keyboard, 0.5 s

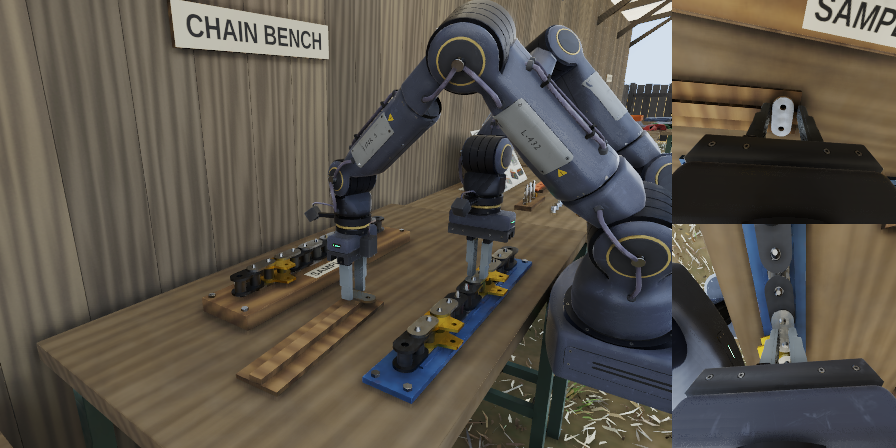R 267 330 781, 0 100 0, -79 0 61, 13. L 26 364 784, 0 100 0, 55 0 84, 38. Base. Camera 397, -1 28 96, 100 2 0

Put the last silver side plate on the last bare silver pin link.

R> d1 r27 w2 L> a1 f3 e1 x38
